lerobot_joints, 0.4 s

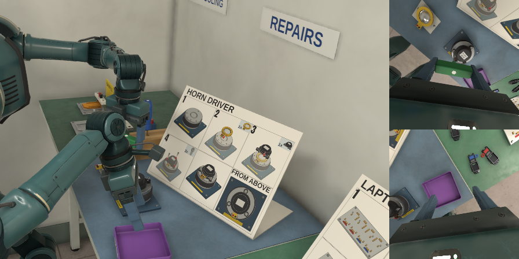R joints 27 64 -21 128 -122 101 50, 407 -333 147, 32 -10 -94, -15 -99 5, 85. L joints 85 6 -80 91 85 -100 -50, 409 -51 175, 0 0 -100, 72 -69 0, 75. Torso joints 383. Base. Camera 293 -1089 707, 25 87 -42, 97 -24 9
{"right_j1.pos": 27.4, "right_j2.pos": 63.7, "right_j3.pos": -20.9, "right_j4.pos": 128.3, "right_j5.pos": -121.6, "right_j6.pos": 101.3, "right_j7.pos": 49.8, "right_grip.pos": 77, "left_j1.pos": 85.0, "left_j2.pos": 5.7, "left_j3.pos": -79.8, "left_j4.pos": 90.5, "left_j5.pos": 85.2, "left_j6.pos": -99.9, "left_j7.pos": -49.8, "left_grip.pos": 69, "t1.pos": 382.9, "forward.pos": 0.0, "left.pos": 0.0, "turn_left.pos": 0.0}

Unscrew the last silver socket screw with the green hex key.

{"right_j1.pos": 27.5, "right_j2.pos": 63.7, "right_j3.pos": -21.0, "right_j4.pos": 128.2, "right_j5.pos": -121.6, "right_j6.pos": 101.4, "right_j7.pos": 49.8, "right_grip.pos": 77, "left_j1.pos": 82.5, "left_j2.pos": 5.6, "left_j3.pos": -77.9, "left_j4.pos": 90.8, "left_j5.pos": 82.8, "left_j6.pos": -101.1, "left_j7.pos": 0.7, "left_grip.pos": 60, "t1.pos": 382.5, "forward.pos": -0.1, "left.pos": -0.1, "turn_left.pos": 0.0}
